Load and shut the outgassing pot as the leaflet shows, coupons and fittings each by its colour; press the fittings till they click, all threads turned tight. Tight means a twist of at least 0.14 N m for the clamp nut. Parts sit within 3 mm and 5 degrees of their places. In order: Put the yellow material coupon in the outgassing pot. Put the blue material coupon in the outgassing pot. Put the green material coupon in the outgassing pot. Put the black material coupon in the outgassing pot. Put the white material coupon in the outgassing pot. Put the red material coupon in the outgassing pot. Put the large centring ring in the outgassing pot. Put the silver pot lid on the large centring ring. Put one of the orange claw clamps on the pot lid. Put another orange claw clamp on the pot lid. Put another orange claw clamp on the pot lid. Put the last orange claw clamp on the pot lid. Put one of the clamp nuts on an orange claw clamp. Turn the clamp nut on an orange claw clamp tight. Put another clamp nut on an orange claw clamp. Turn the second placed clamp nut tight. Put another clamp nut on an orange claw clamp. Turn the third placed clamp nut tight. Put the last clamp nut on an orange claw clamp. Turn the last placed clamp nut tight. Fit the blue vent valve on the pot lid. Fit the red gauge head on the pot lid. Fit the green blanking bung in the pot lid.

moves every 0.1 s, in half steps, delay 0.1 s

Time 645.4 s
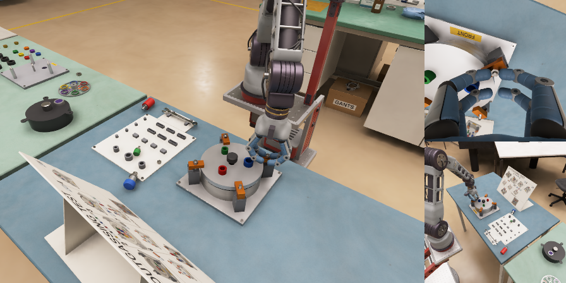C540 R543647400496599488597501476010t519487631i518513631m482512631r482488631e552518475

R514502502500404500500m500494500r500506500
R513502504500402500500t500502499i500497499m500498499r500502498
R512502508500398500500t500505497i500491497m500495496r500506496
R512502510500408500500t500508496i500487494m500491493r500510493
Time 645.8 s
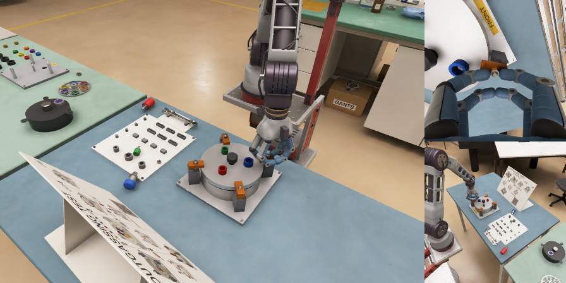C540 R547648401506599489588500547012t519485631i518514630m482507631r482493631e551519474

R507502504500446500500t500508496i500486493m500490493r500510493
Rt500508496m500490494r500511493
Ri500486493r500510494
hold
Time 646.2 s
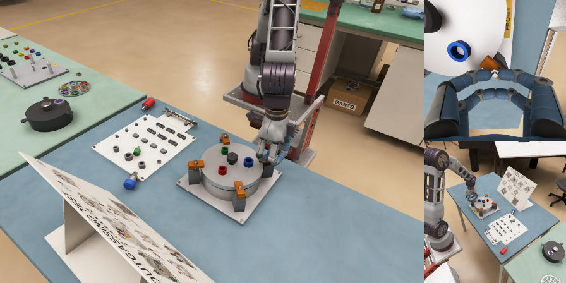C540 R549648402510599492560500580008t519488630i518512630m482506629r482495629e550519474

R497500497500514500500
R492502493500552500500
R488502490500588500500
R486502491500600500500
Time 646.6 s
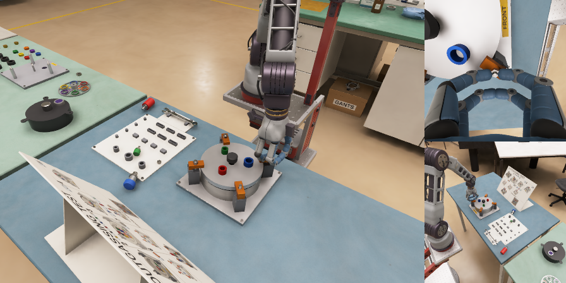C540 R548648402509599491573500569008t519488630i518512630m482506629r482495629e550519474

R483502495500600500500
R484502497500598500500
R483502501500598500500
R484502503499598502500
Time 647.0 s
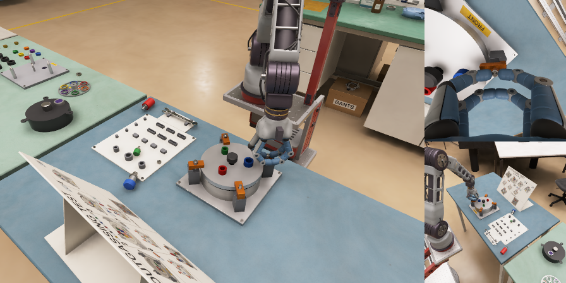C540 R545648400500599488600500501008t519488630i518512631m482505629r482495629e551519474

R486502506499598502500
R486502510500600500500
R488502513500604500500
R489502515500608500500
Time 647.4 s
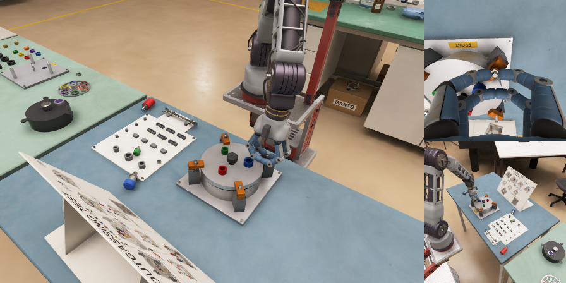C540 R541648402491599491574501433008t519488630i518512631m482505629r482495629e552519474

R493502517499612502500
R496502518499614502500
R500502519500616500500
R505502518500616500500
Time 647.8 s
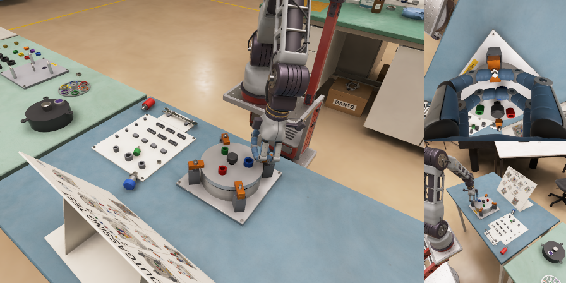C540 R539648405486599500500501400008t519488630i518512631m482505629r482495629e552519472

R510502516502616501500
R512502514502616501500
R515502511500616500500
R517502507500616500500
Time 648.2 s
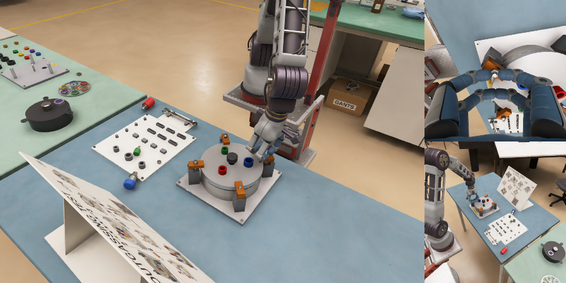C540 R541648409491599511423501436008t519488630i518512631m482505629r482495629e552520470

R518502504500616500500
R519502500500616500500
R518502495500616500500
R518502491500616500500t500507497i500486491
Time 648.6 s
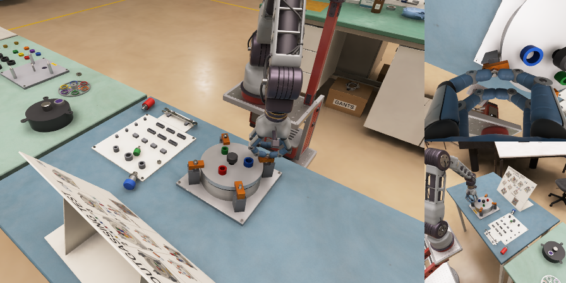C540 R545648410502599513402500517008t519488630i518512631m482505629r482495629e551521470

R514502488500616500500
R511502485500612500500t500506497i500488492m500491495r500509495
R506502487500576500500t500503499i500495497m500496498r500504498
R502500494t500500499i500500501m500499500r500501500
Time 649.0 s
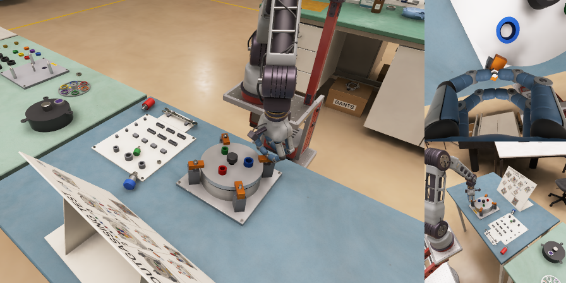C540 R549648408511599507449499586008t519488630i518512630m482505629r482494629e550520471

R497498503500466500500t500499500m500501500r500499500
R493498510501414498500i500501500
R488498511501390498500t500499500i500501499m500501499r500499499
R486498510500384500500t500497500i500502499m500502499r500498499
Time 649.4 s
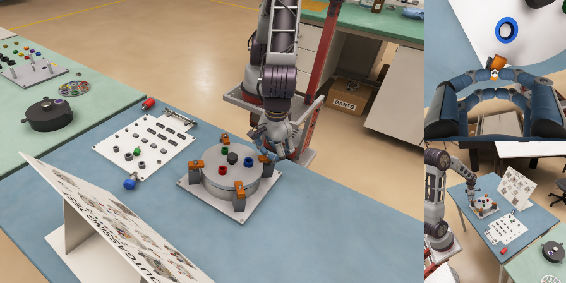C540 R548647409510599509435499576010t519487630i518513632m482507629r482493630e550520471

R483500507500384500500t500494500i500506499m500507500r500494500
R482500503500384500500t500495500i500505500m500508501r500492501
R482500498500384500500t500499500i500503500r500493501
R482500496500384500500i500499500m500504501r500495501
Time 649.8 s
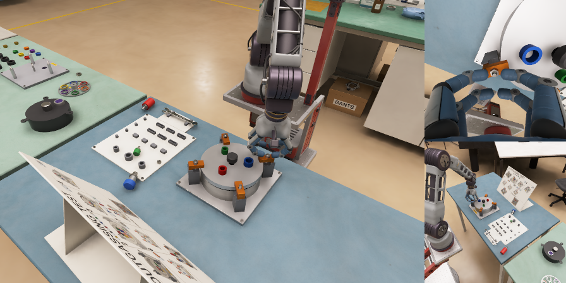C540 R544647410500599514400500499020t519481630i518518630m482512629r482488630e551521470

R483500493500386500500i500499500
R487500489500386500500
R490500486500384500500
R493500483500384500500
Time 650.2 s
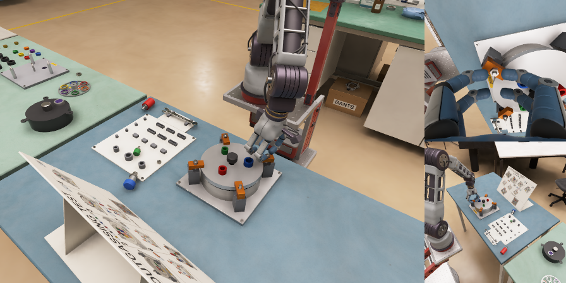C540 R541647408490599509436501423019t519483630i518517630m482516630r482483630e552520471

R495500482500384500500
R500500481500384500500
R503498484500386500500
R507500485500390500500t500501500
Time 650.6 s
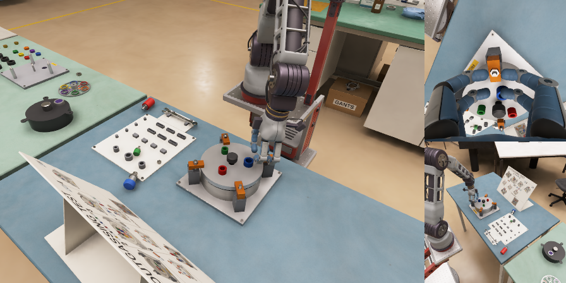C540 R540647404487599498519501402019t519483630i518517630m482516630r482483630e553519473

R509502486500394500500t500505500i500496500m500497500r500504500
R512502489500396500500i500495500m500496500r500505500
R513500492500400500500t500504500i500495500r500505500
R514500494500402500500t500503500i500495500m500496500r500505500
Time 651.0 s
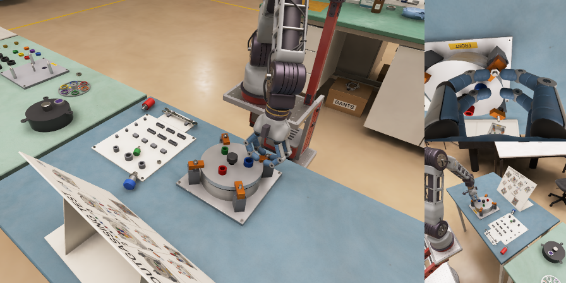C540 R542647401493599489589501454011t519487630i518514631m482514630r482487630e552518474

R516502497500402500500t500498500i500501500m500496501r500505500
R515502500500402500500i500501500m500496501r500505500
R514504502500404500500m500495500r500505500
R515502507500402500500m500495500r500504500
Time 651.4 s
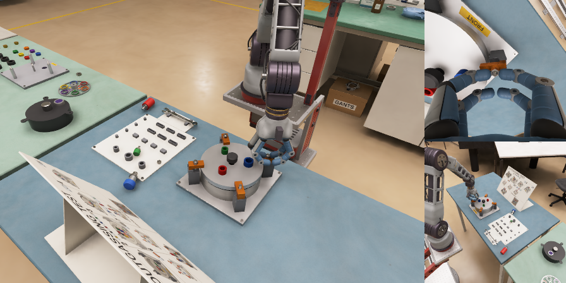C540 R545648400501599487599501516012t519486630i518514631m482510631r482492631e551518474

R514502509501398498500t500502499i500497498m500498498r500502498
R510502507501414498500t500506498i500492496m500494496r500506496
R505500504500454500500t500508496i500487493m500490492r500510492
Rt500507496m500489493r500510493
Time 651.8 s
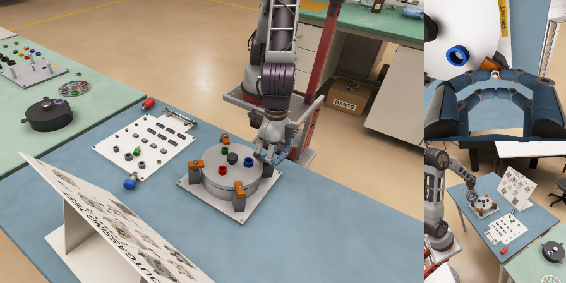C540 R548648402510599492565500576010t519487630i518513630m482507630r482494630e550519473

R500500500t500507497i500487494r500511494
Rm500489494
R497500497500520500500t500512494i500481489m500483489r500517489
R492502493500560500500t500518488i500473480m500475480r500524480
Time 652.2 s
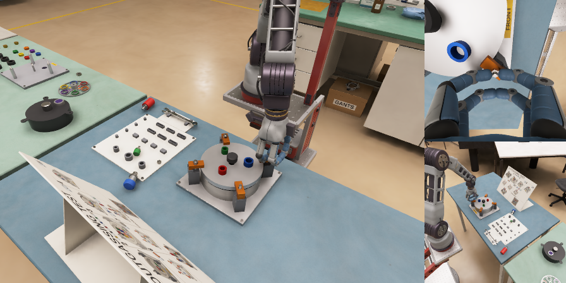C540 R549648402510599492560500580008t519488630i518512630m482507630r482495629e550519473

R488502492500590500500t500518486i500471477m500474478r500525478
R485502493500598500500t500519486i500470477m500473478r500526478
R485502495500598500500
R485500500500598500500t499519486
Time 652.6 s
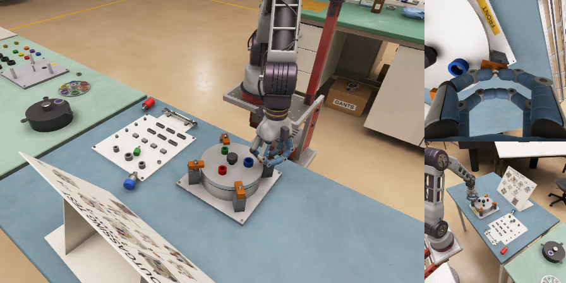C540 R546648400504599488594500534007t519489630i518512630m482506629r482496629e551519474

R485502501500596500500
R484502503500596500500
R486502506500598500500
R487502508499600502500
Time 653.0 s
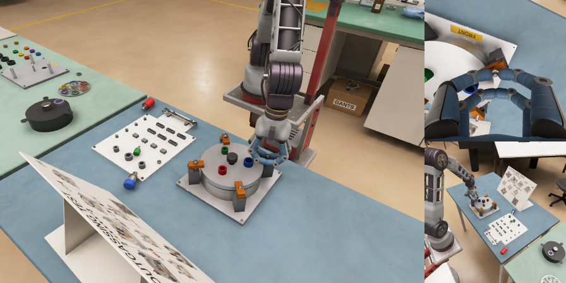C540 R543648401495599489593501463007t519489630i518512631m482505630r482495629e552519474

R488502511499602502500
R491502514500606500500
R493502515500610500500
R497502516500612500500
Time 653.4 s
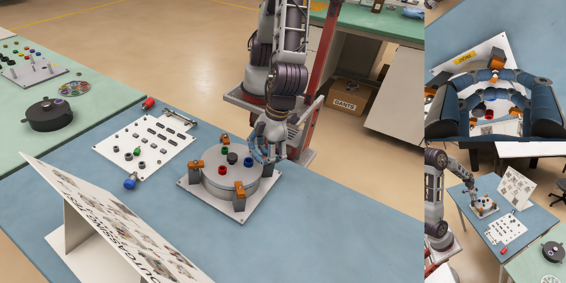C540 R540648403488599495541501409007t518489630i518512631m482505630r482495629e552519473

R501502517500612500500
R503502516500612500500
R508502515500614500500
R510502514502614501500
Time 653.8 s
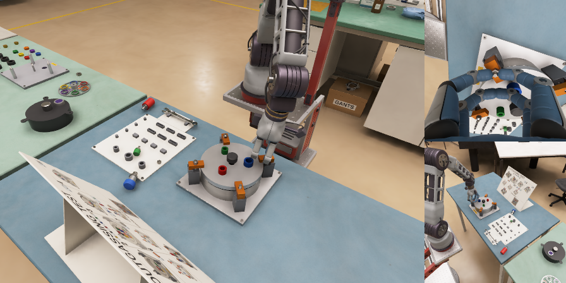C540 R540648407488599506460501409007t518489630i518512631m482505630r482495629e552520471

R513502511502612501500
R515502507500612500500
R516502503500612500500
R517502499500612500500
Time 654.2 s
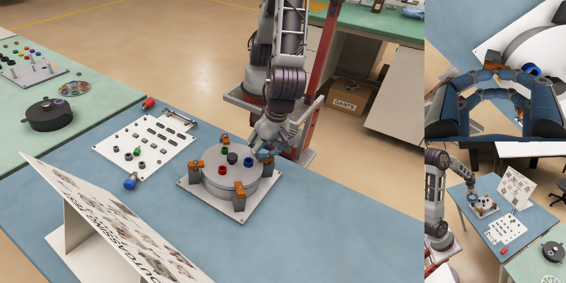C540 R543648410496599513405500470007t518489630i518512631m482505630r482496629e551521470

R518502497500614500500
R515502492500614500500
R514502490501612498500
R512502489501604498500
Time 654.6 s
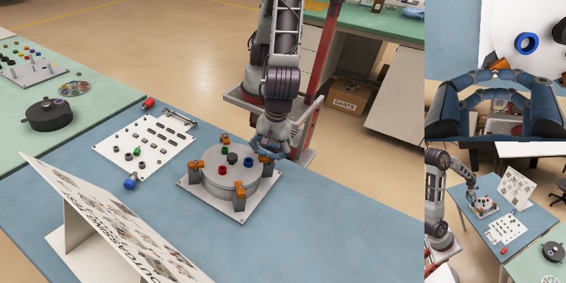C540 R547648410506599512414500551007t518489630i518512631m482505630r482496629e550521470

R507502490500580500500
R504502493500556500500
R502502494501538498500
R501502496501524498500
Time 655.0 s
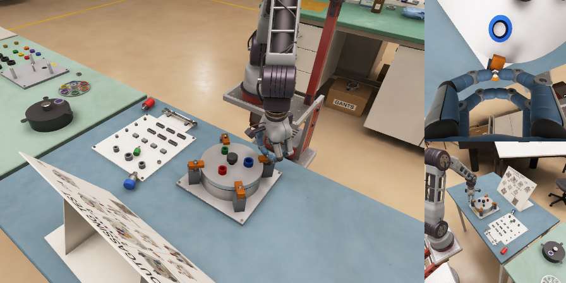C540 R549648407512599505459500591007t518489631i518512631m482505630r482496629e550520471

R501502498500512500500
hold
hold
Rt500514491i500478486m500481487r500519487
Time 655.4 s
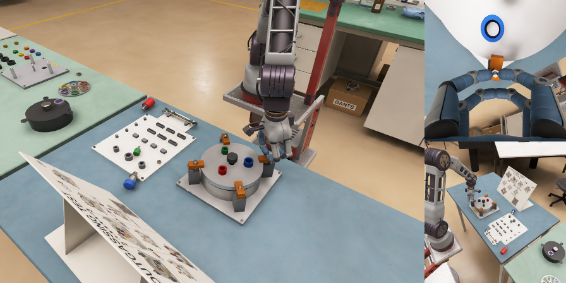C540 R549648407512599504469500595007t518489631i518512631m482505630r482496629e550520471

Rt500503498i500494497m500495497r500505497
Rt500499500i500500501m500499500r500501500
Ri500501500m500501500r500499500
Rt500499500i500501500
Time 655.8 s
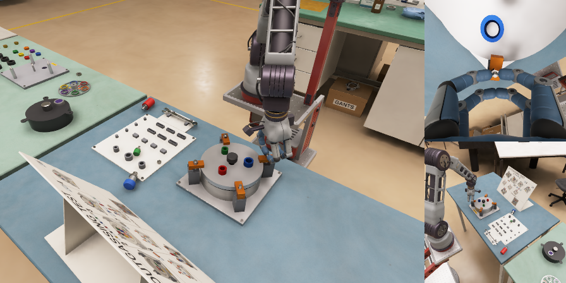C540 R549648407512599504469500595009t518487631i518513631m482507631r482494630e550520471

Rt500499500i500502500m500500499r500500499
Rt500496500i500504500m500503499r500497499
Rt500492500i500508500m500509500r500491500
Rt500491500i500509500m500510500r500489500
Rt500496500i500509500r500491501
Rt500501500i500501500
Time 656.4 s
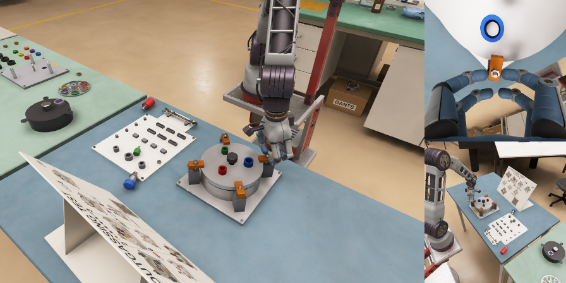C540 R549648407512599504469500595023t518480631i518520631m482514630r482487630e550520471

Rt500503500i500497500
Ri500495500
hold
hold
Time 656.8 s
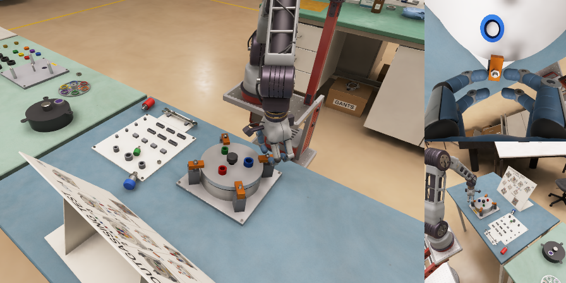C540 R549648407513599504469500595023t518481631i518520631m482518630r482482630e550520471

R497476501
R489452503500494500500
R454444513499464502500
R415458523499428502500
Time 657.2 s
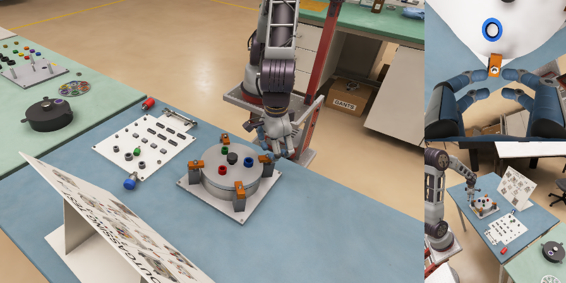C540 R548643407512599504467500595021t518482631i518518630m482518630r482482630e550518475

R390482528499404502500
R382508527497394503500
R385520524497390503500
R390522522497390503500
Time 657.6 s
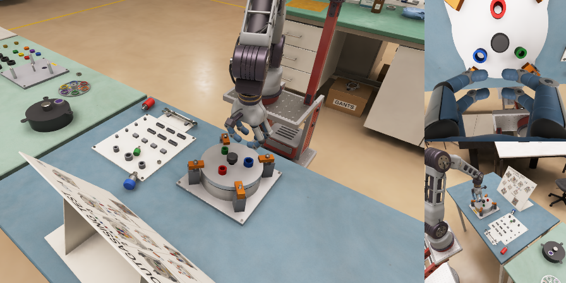C540 R526638412507599509417501555021t518482631i518518630m482518630r482482630e543518478

R394522517496390501500
R399518514496390501500
R403518507496390501500
R408518506496394501500
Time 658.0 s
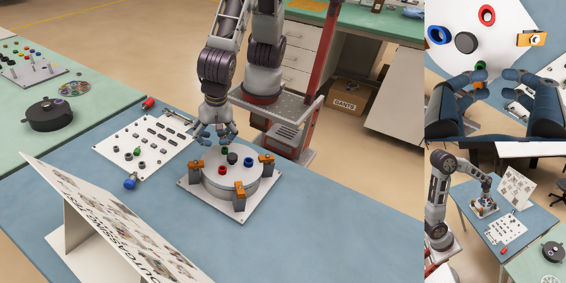C540 R503643416500600508403502476021t518482631i518518630m482518630r482482630e535520476

R409518502496396499500
R410516501496398499500
R408522500499400497500
R406522499499400497500
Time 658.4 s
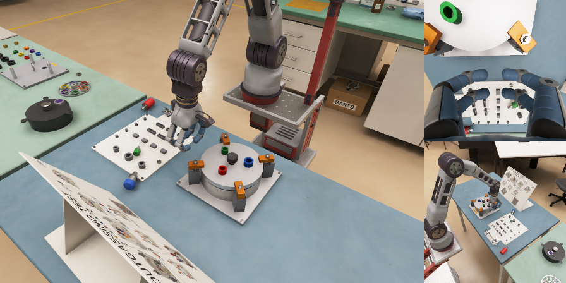C540 R483647416497600503448501414021t518482631i518518630m482518630r482482630e525523475

R406534497499400497500
R412552499499400497500
R433566500501418498500
R463564499500452500500
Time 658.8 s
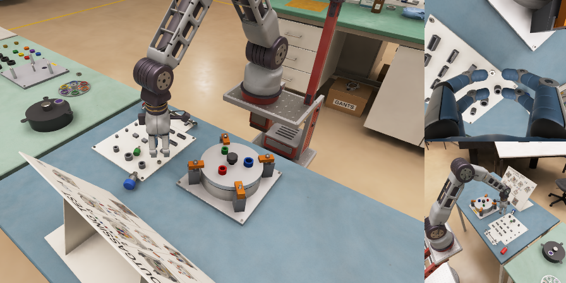C540 R463654416499600501521501402021t518482631i518518630m482518630r482482630e511532470

R488546498499480502500
R498520499
R500504500
R500500500500500500500
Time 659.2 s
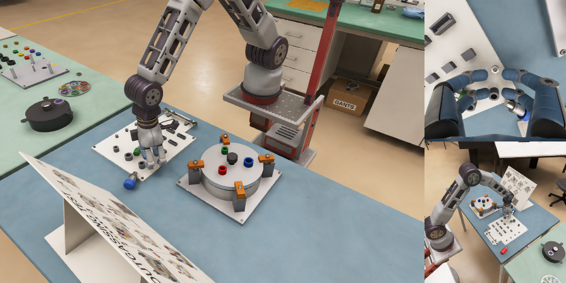C540 R458664416499600500542501409021t518482631i518518630m482518630r482482630e506538466

hold
hold
R499508504500518500500
R498518506500534500500
R499520504500526500500
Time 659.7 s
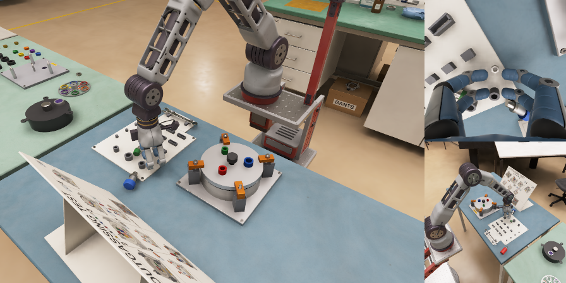C540 R458665416499600500537501407021t518482631i518518630m482518630r482482630e505538466

R499518502
R500512500
R500508500t500501500i500498500m500499500r500502500
R500506500t500504500i500495500m500496500r500505500
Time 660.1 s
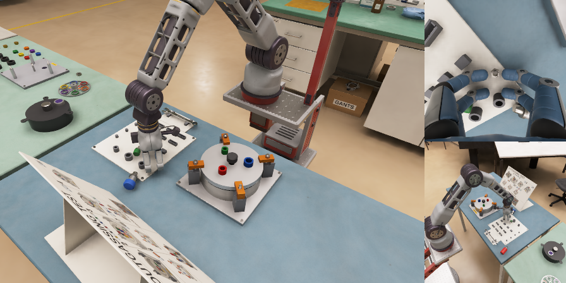C540 R458669417499600501527501404020t518482630i518518630m482518630r482482630e504540465

hold
R500504500t500504500i500496500m500496500r500505500
Rt500503501i500496501m500496501r500505501
Ri500496501m500496501
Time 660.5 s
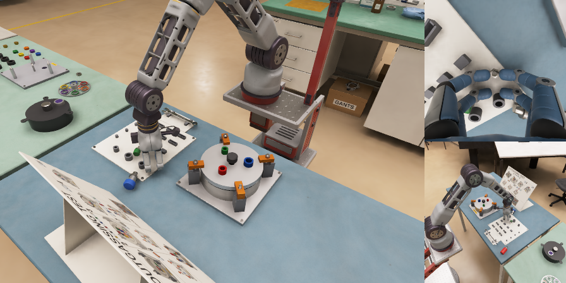C540 R458669416499600501527501404012t518486630i518514630m482514630r482487630e504540465

Rt500497500i500501500m500495500r500505500
Rm500495500r500505500
Ri500502500m500495500r500505500
Rm500495500
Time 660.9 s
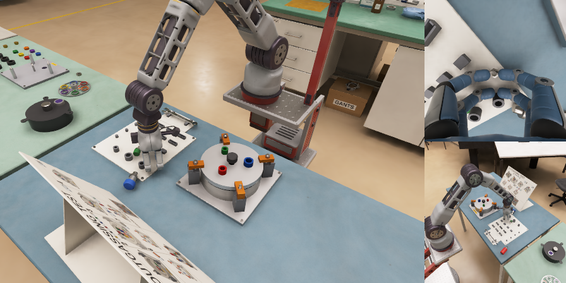C540 R458669416499600500527501404012t518485630i518513630m482510631r482492630e504540465

Rm500495500r500502500
Rt500504499i500497499m500497498r500503498
Rt500506498i500494497m500494496r500506496
Ri500493497
Rt500504499m500494497r500506497
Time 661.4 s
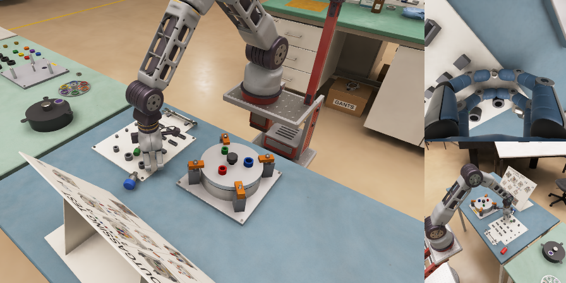C540 R458669416499600500527501404010t518486629i518512629m482508630r482495630e504540465

hold
hold
R499480502
R500456500500498500500
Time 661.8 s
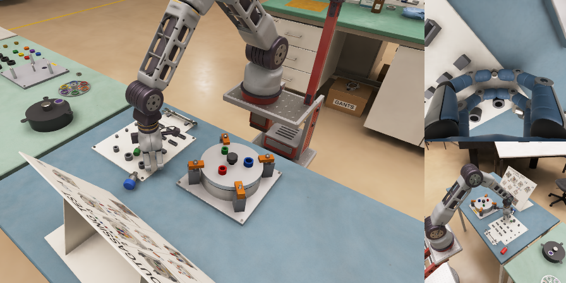C540 R458669416499600500527501404009t518487629i518512629m482507630r482496630e504540465

R506426494500484500500
R516412484500466500500i500495499m500494498
R541410465500448500500t500502500i500497500m500496499r500504499
R565424447500434500500r500503499
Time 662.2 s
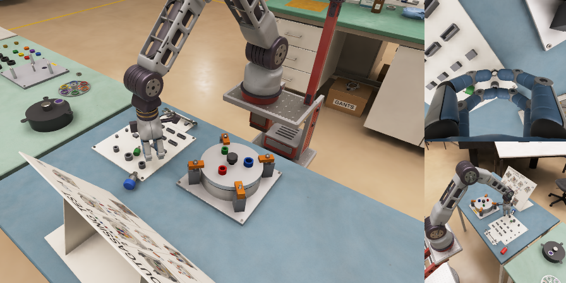C540 R459655415499600500539501408008t518487630i518511630m482507630r482496630e509533470

R586444435502424501500t500502499i500497498m500496498r500504498
R596464430503418499500r500504498
R602480425501412498500
R603486428498408499500i500496497m500495497r500505497
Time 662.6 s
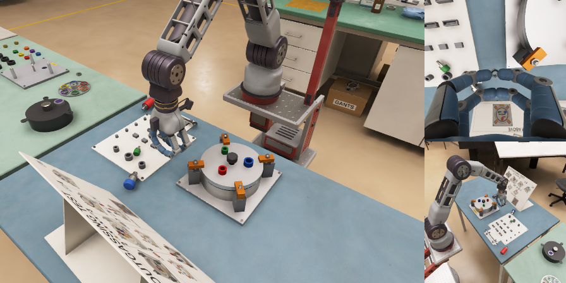C540 R477642402499600501582501442008t518488630i518511631m482507631r482495631e521528468

R606492431498406499500t500503499i500495497m500494497r500506497
R607492433501408498500
R607492433501414498500t500504498i500494497m500493496r500507496
R606492437500422500500
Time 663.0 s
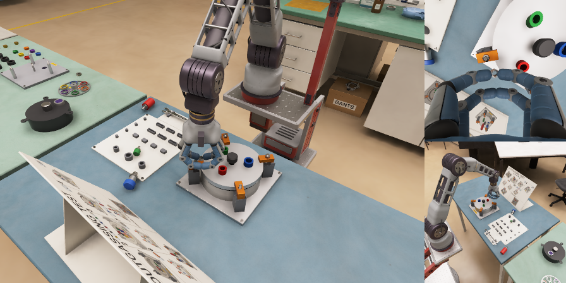C540 R500639387499600500600501508008t518488630i518511630m482507631r482495631e531529462

R600496442500432500500i500493497
R589504446499442497500r500507496
R560520464499460497500
R531532483500478500500
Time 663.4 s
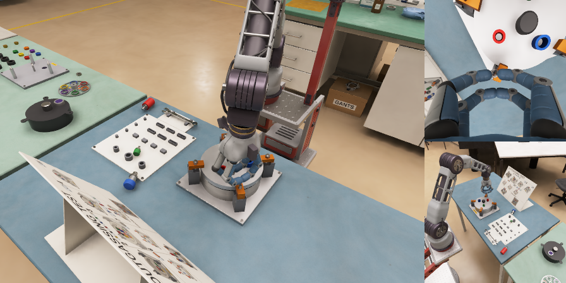C540 R521639374500600500582500558008t518488630i518511631m482507630r482496630e540532455

R511524493500492500500i500494497m500493497r500506497
R503510497t501503499i500496498m500495498r500504498
Rm500496498
Rt500502499
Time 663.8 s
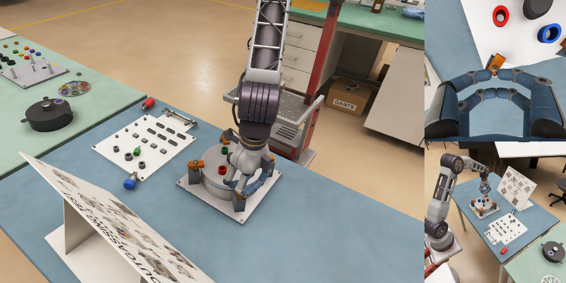C540 R525643372500600500575500566008t518488630i518511631m482507631r482496631e542534452

R499500502
R499504502
R499508502
R500512500
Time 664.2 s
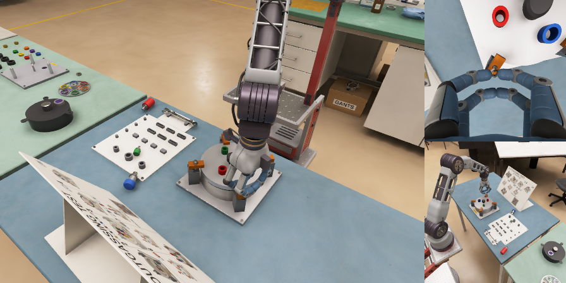C540 R525644372500600500576500565007t518488631i518511631m482507631r482495631e542534452

R500514500
R500514500
R500510500
R500508500
